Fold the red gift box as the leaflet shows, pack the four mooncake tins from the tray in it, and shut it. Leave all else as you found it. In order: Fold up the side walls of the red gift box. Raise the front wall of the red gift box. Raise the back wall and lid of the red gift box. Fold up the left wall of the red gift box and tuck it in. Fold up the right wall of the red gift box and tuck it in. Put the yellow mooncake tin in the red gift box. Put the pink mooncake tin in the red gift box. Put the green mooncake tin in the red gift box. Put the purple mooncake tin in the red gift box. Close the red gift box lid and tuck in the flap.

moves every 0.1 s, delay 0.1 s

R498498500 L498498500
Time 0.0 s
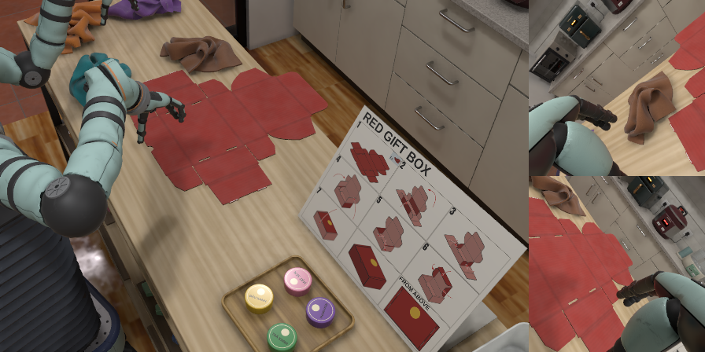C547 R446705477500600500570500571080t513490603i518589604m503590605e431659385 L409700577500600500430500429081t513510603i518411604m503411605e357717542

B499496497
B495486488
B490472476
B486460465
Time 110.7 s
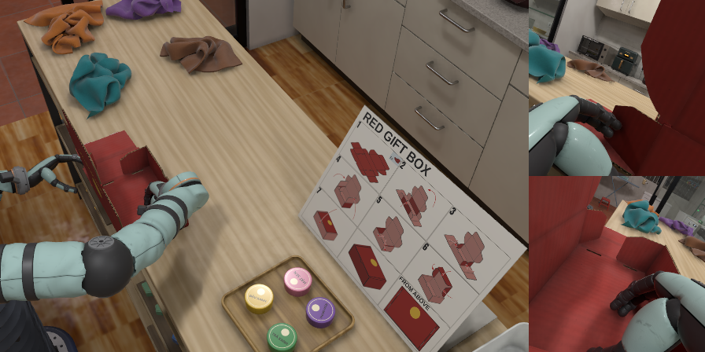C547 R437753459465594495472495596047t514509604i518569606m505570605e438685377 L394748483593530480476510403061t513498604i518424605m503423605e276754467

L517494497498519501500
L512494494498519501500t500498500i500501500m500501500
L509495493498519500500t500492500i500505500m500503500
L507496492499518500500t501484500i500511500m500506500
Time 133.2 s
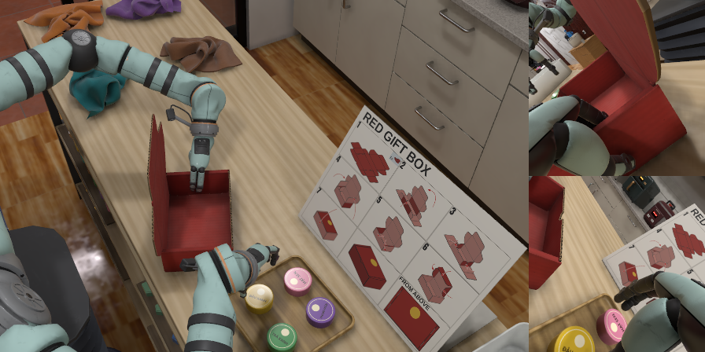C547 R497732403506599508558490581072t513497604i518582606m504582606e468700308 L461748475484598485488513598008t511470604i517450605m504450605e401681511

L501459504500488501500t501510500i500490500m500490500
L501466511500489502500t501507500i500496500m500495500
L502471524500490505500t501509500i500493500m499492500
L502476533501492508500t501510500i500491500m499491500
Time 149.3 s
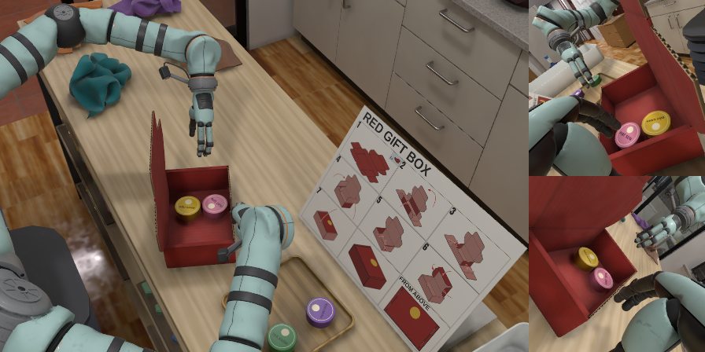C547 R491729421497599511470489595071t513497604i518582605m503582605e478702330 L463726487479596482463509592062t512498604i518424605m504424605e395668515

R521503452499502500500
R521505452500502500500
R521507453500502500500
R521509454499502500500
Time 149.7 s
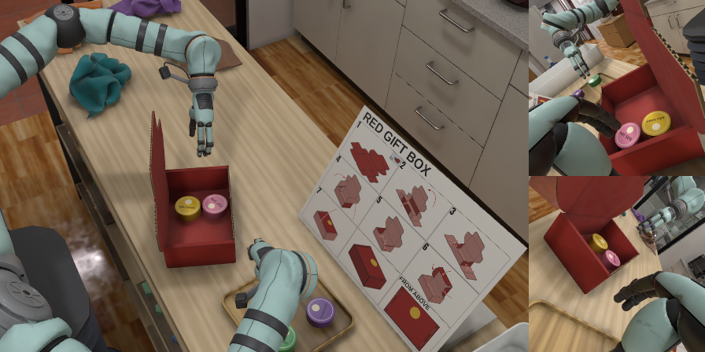C547 R500731400498599511473489596071t513497604i518582605m503582605e472700314 L463726487479596482463509592062t512498604i518424605m504424605e395668515

R521510454499502500500
R519510458
R511506475
hold
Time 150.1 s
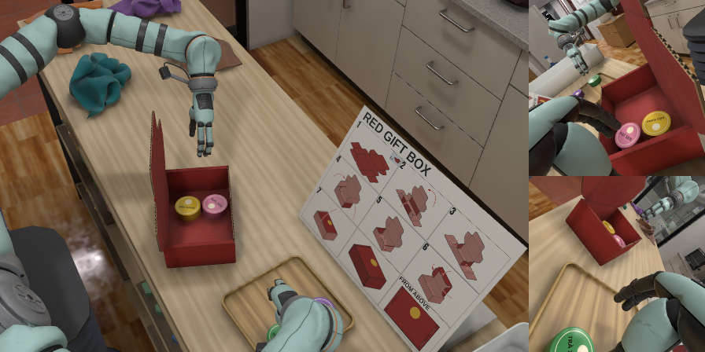C547 R508736382498599511475489596071t513497604i518582605m503582605e466698305 L463726487479596483463509592062t512498604i518424605m504424605e395668515

hold
hold
hold
R498519500i500499500m500499500
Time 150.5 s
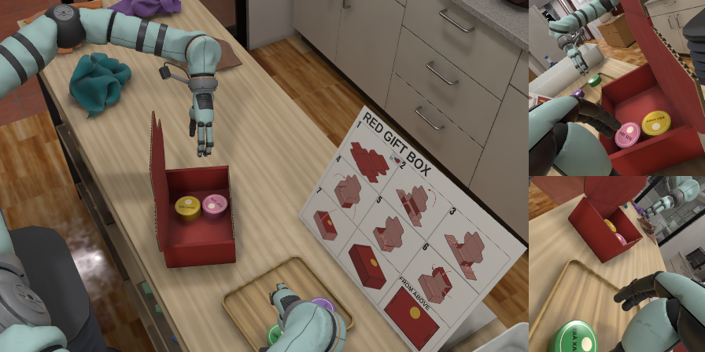C547 R509736381498599510475490596071t513497604i518582605m503582605e466698304 L463726487479596483463509592062t512498604i518424605m504424605e395668515

R497538501t500503500i500497500m500497500
R498534501t500508500i500491500m500491500
R498519500t500512500i500488500m500487500
R498507500t500508500i500494500m500492500
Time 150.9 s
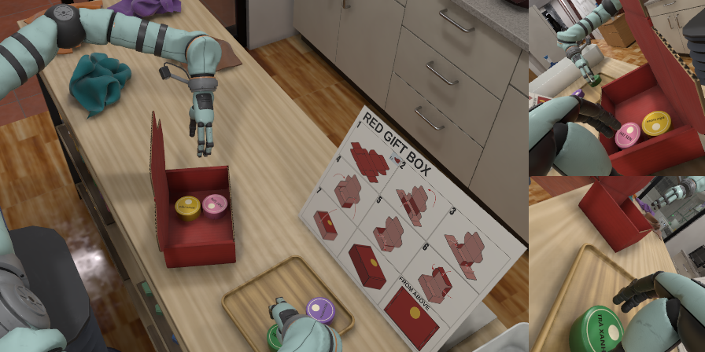C547 R508749381497599510475489596062t513502605i518576605m503577605e465704306 L463726487479596483463509592062t512498604i518424605m504424605e395668515

Rt500506500i499497500m500498500
Rt501513500i499493500m500497500
R499499500t501520498i499487499m501494499
Rt501520498i500487499
Rt501521497i500485499m501492499
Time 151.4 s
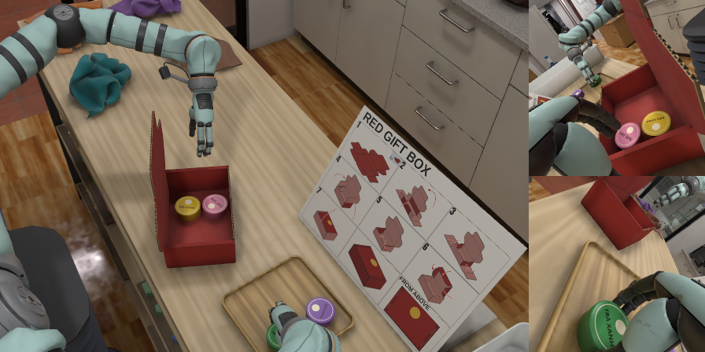C547 R508750381498599510475490596050t513508605i518571605m503572605e465706306 L463726487479596483463509592062t512498604i518424605m504424605e395668515

Rm500492499
hold
R498495500
R497477502
R495460505
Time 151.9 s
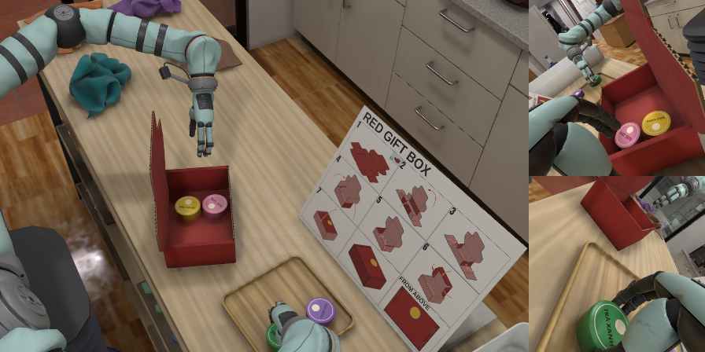C547 R508749381498599510475490596050t513508605i518571606m503571605e465705306 L463726487479596483463509592062t512498604i518424605m504424605e395668515

R489461512500499500500
R483471518500498500500
R476479527500496500500
R470484535500494501500
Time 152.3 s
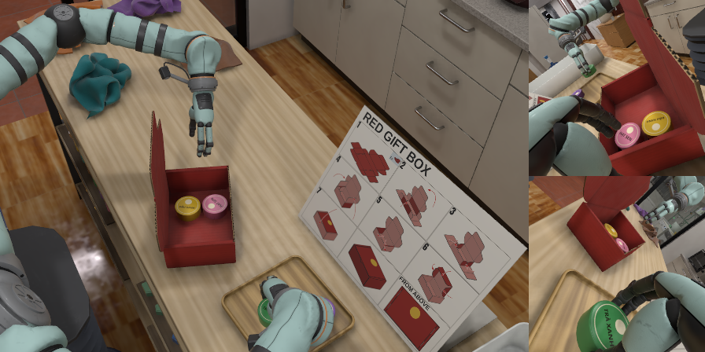C547 R503734388498600510473490596050t513508605i518571606m503571605e467698305 L463726487479596483463509592062t512498604i518424605m504424605e395668515

R467487538501494501500
R466489539501494500500
R465492538500493500500
R465493538500493500500
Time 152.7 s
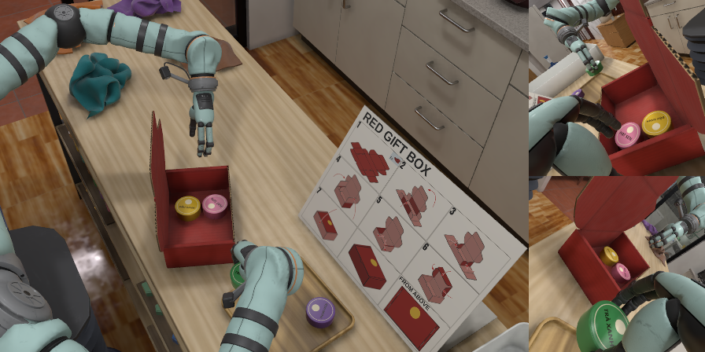C547 R489730405497600509464490593050t513508605i518571606m503571605e472699313 L463726487479596483463509592062t512498604i518424605m504424605e395668515

R466495539501494500500
R466496539501495500500
R466498539501495500500e508512538
R466500539501496500500e506513540
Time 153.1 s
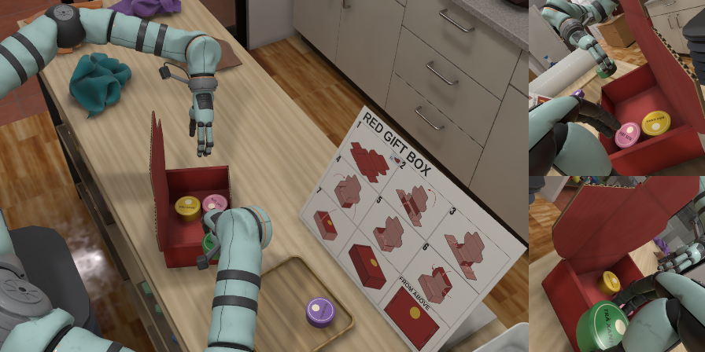C547 R477729420496600509457490590050t513508605i518571606m503571605e477702326 L463726487479596483463509592062t512498604i518424605m504424605e395668515

R466502539501496500500
R468505536500497501500
R477508525500498501500
R487512513501499500500
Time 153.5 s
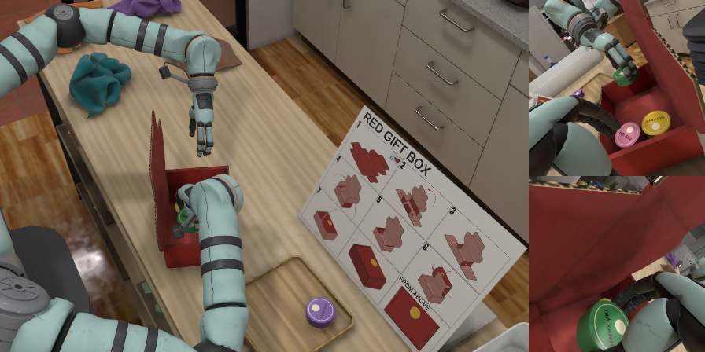C547 R462731438495600508451490587050t513508605i518571606m503571605e480706344 L463726487479596483463509592062t512498604i518424605m504424605e395668515

R494527505
R496540503
R497538501
R498529500t501516498i499489499m500494499
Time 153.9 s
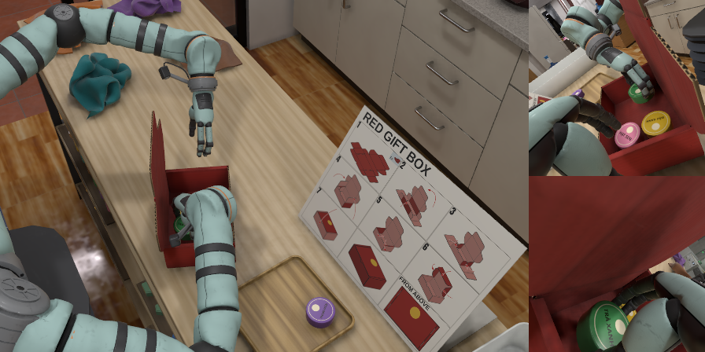C547 R459744441495599509451490586050t513508605i518571606m503571605e477714347 L463726487479596483463509592062t512498604i518424605m504424605e395668515

R499515499t500505500i500496500m500498500
R500504499t500499500i500501500m500501500
Rt500499500i500502500m500502500
Rt500499500i500502500m500502500
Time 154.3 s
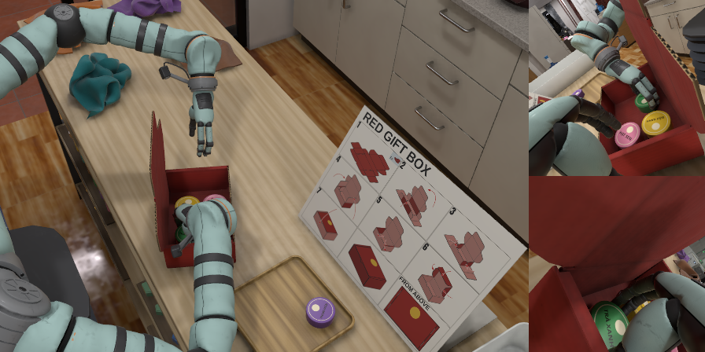C547 R459751441495599509451489586054t513506605i518572606m503572605e474719346 L463726487480596482463509592062t512498604i518424605m504424605e395668515

Rt500498500i500502500m500503500
Rt500495500i500505500m500505500
Rt500493500i500507500m500506500
hold
Rt500497500i499503500
R499499499
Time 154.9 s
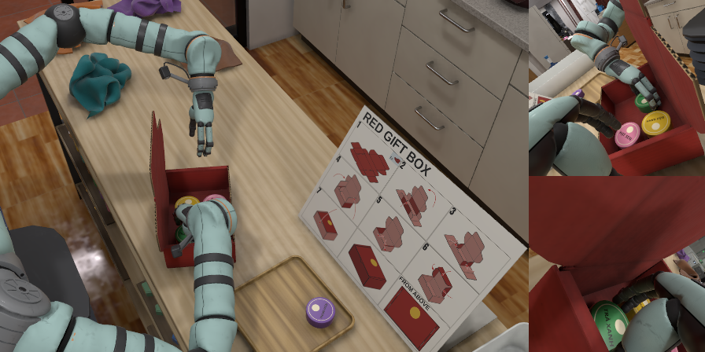C547 R459751441495599509451490586067t512499605i518580606m503579605e474718346 L463726487479596482463509592062t512498604i518424605m504424605e395668515

hold
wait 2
R500475499t500499500i500501500m501502500
R501454499t500498500i500502500e513477505
R502456499e511478505
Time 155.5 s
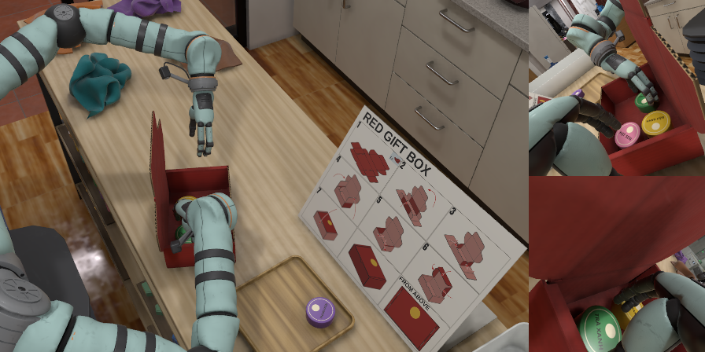C547 R460744441495599509451490586069t512498605i518581606m503580605e475716346 L463726487479596482463509592062t512498604i518424605m504424605e395668515

R506469497m500501500
R519479488500502500500
R532487479500504500500
R540492472500505500500
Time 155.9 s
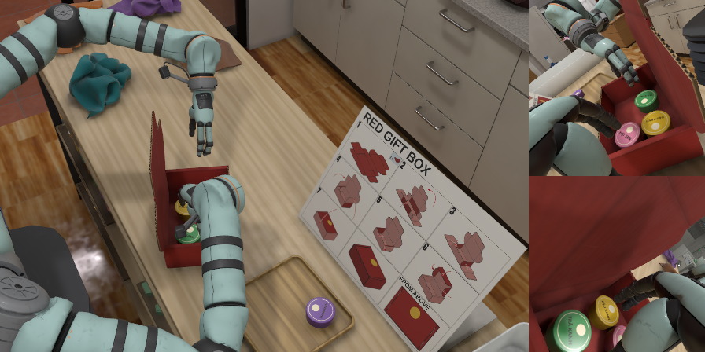C547 R466732438495599509453490587072t512497605i518582606m504581605e479708345 L463726487480596482463509592062t512498604i518424605m504424605e395668515

R543494469500505500500
R543496469500505500500
R544497469500505500500
R544498469499505500500
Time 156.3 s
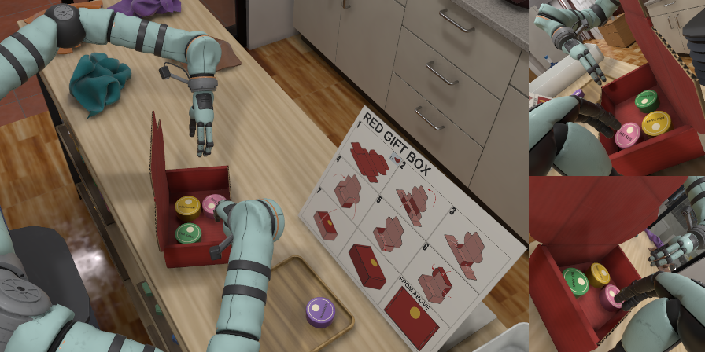C547 R485730424496599510460489591072t512497605i518582606m504581605e479704333 L463726487480596483463509592062t512498604i518424605m504424605e395668515

R543498470499505499500
R543501470500505499500
R543504471500505500500
R544506471499505500500
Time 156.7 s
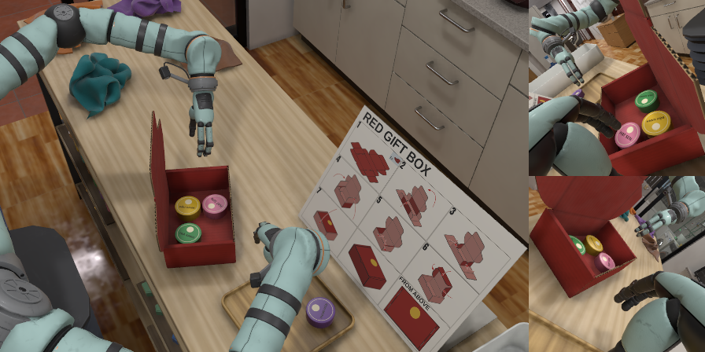C547 R504730410496599511466489593072t512497605i518582606m504581605e477701325 L463726487480596483463509592062t512498604i518424605m504424605e395668515

R543508471499505499500
R543510472499505499500
R539510474499505499500
R523506485
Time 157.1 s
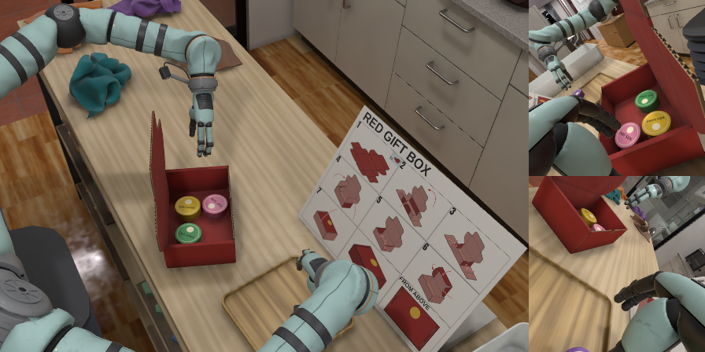C547 R524735397496599510473489596072t512497605i518582606m504581605e477700326 L463726487480596483463509592062t512498604i518424605m504424605e395668515

R506502495
R499499500
R498498501500501499500
hold
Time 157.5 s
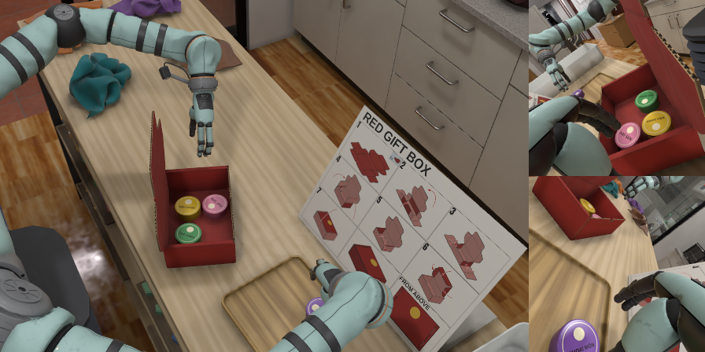C547 R528736395497599510475490596072t512497605i518582606m504581605e478700327 L463726487479596483463509592062t512498604i518424605m504424605e395668515

hold
R499520501t500501500i500499500
R498538502t500504500m500498500
R498533502t500502500
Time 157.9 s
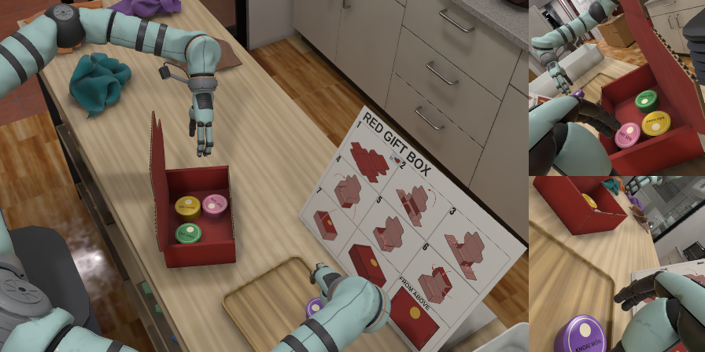C547 R528742395497599510475489596071t512497605i518581606m504581605e477702328 L463726487479596483463509592062t512498604i518424605m504424605e395668515

R498519500t500506500i500494500m500492500
R498507500t500510500i500489500m500488500
Rt500511500m500489500
Ri500492500m500495500
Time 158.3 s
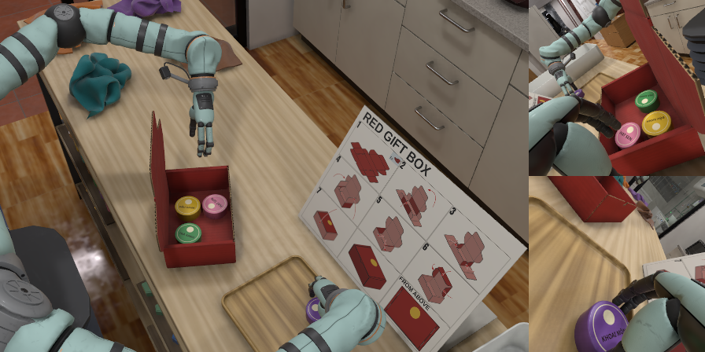C547 R528750395498599510475489596055t513505605i518574606m504572605e476707329 L463726487479596483463509592062t512498604i518424605m504424605e395668515

Rt500499500i500501500m500499500
Rt500508500i500497500m500497500
Rt501516499i500491499m500494499
Rt501522498i500488499m500493499
Rt501520498
Rt501521497i500487499m500491499
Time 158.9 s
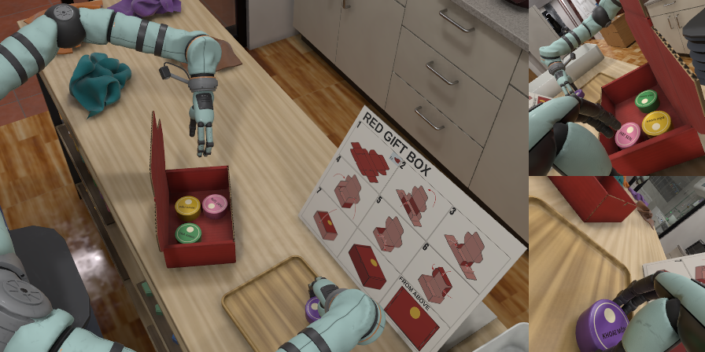C547 R528750395498599510475489596050t513507605i518571605m503571605e476707329 L463726487479596483463509592062t512498604i518424605m504424605e395668515

hold
hold
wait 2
R496475502
R492455505
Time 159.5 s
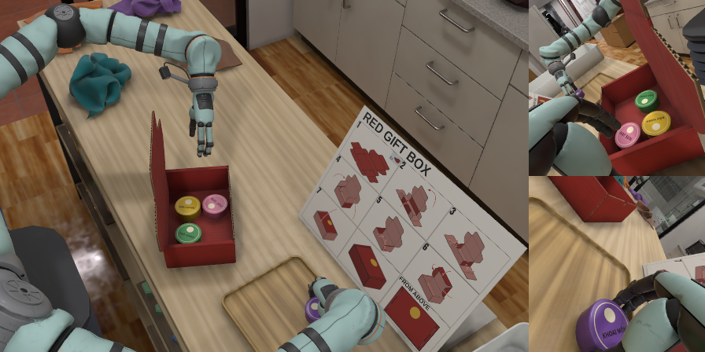C547 R528750395498599510475489596050t513507605i518571605m503570605e476707329 L463726487479596483463509592062t512498604i518424605m504424605e395668515

R485458511500499500500
R478470517
R470479525500498501500
R464484531500497500500
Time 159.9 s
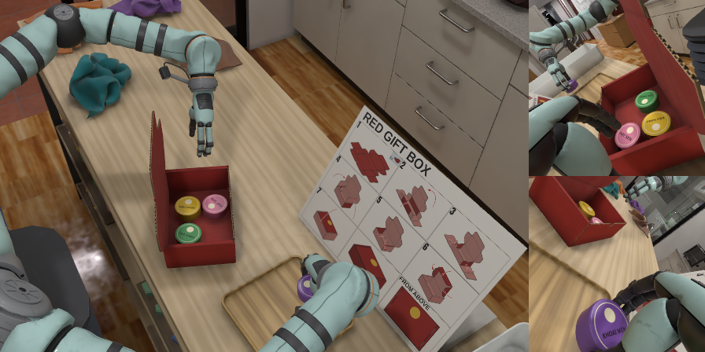C547 R522735400498599510475490596050t513507605i518571605m503570605e477701326 L463726487479596483463509592062t512498604i518424605m504424605e395668515

R460487533500496500500
R459489534501496501500
R458492535501497501500
R458494535500497500500
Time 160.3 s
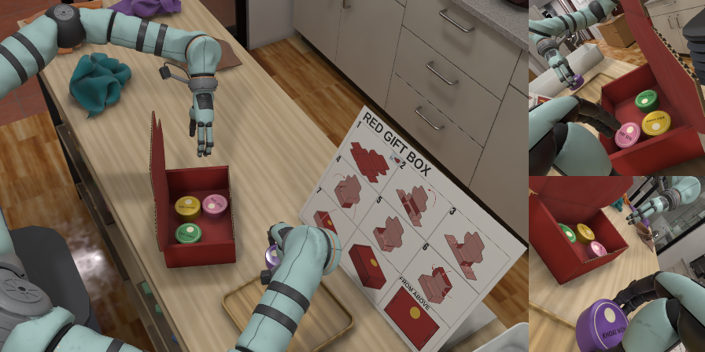C547 R506729414497600510470490595050t513507605i518571606m503570606e478701329 L463726487479596483463509592062t512498604i518424605m504424605e395668515

R458497535500497500500
R459499535
R459502534501498501500
R460503532
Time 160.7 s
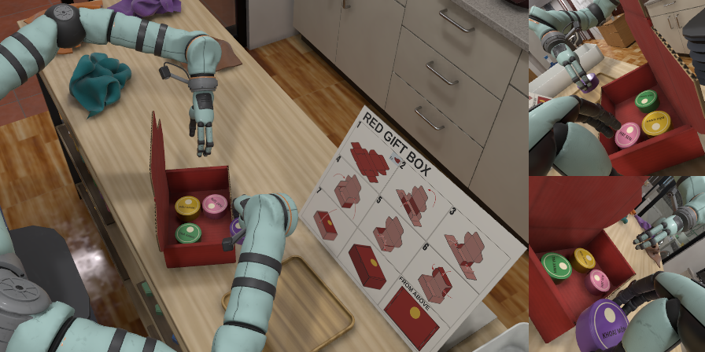C547 R489729430497600509467490594050t513507605i518571606m503570606e480702337 L463726487479596483463509592062t512498604i518424605m504424605e395668515

R470505524501499500500
R482510514
R490527507
R494541504
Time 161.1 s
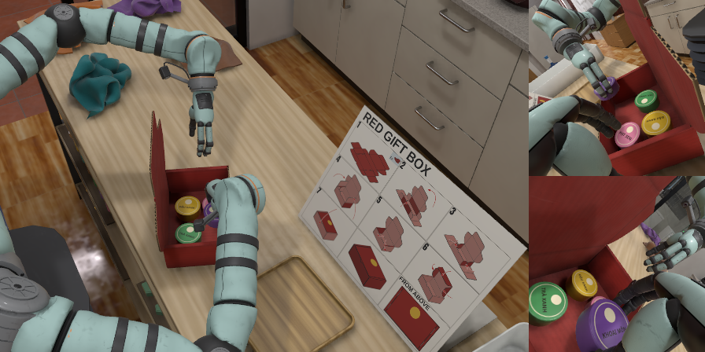C547 R476732442497599510465490593050t513507605i518571606m503570606e480706346 L463726487479596482463509592062t512498604i518424605m504424605e395668515

R497540501
R498530499t500516498i499490499m501493498
R498516499t500505500i500497500m500498500
R499505499t500499500i500501500m500501500
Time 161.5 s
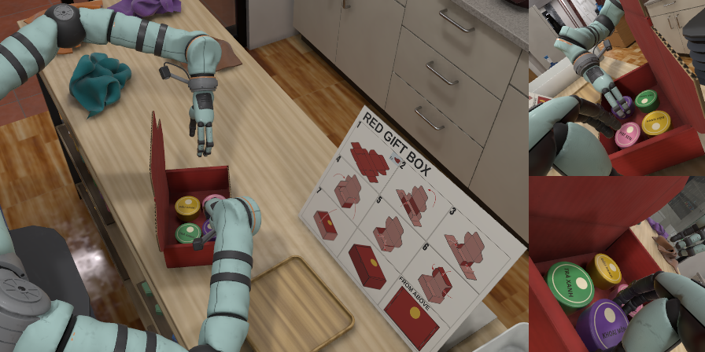C547 R474749443496599510465489593050t513507605i518571605m503570605e476716346 L463726487479596483463509592062t512498604i518424605m504424605e395668515

Rt500499500i500502500m500502500
Rt500499500i500502500m500502500
Rt500498500i500502500m500503500
Rt500495500i500505500m500506500
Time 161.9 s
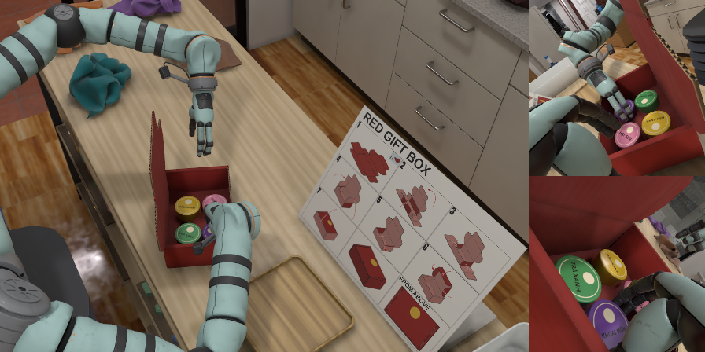C547 R474751443496599510465489593054t513505605i518573605m504572605e475717346 L463726487480596483463509592062t512498604i518424605m504424605e395668515

Rt500493500i500506500m500507500
Rt500495500
Ri500503500
R500499499
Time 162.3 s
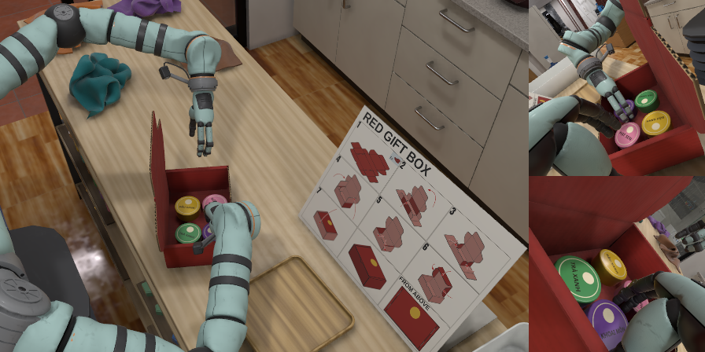C547 R474751443496599510465489593066t513499605i518579606m503579606e475716346 L463726487479596482463509592062t512498604i518424605m504424605e395668515

hold
hold
hold
R499486500501505498500t500499500i500501500m500501500
R501477500501510495500
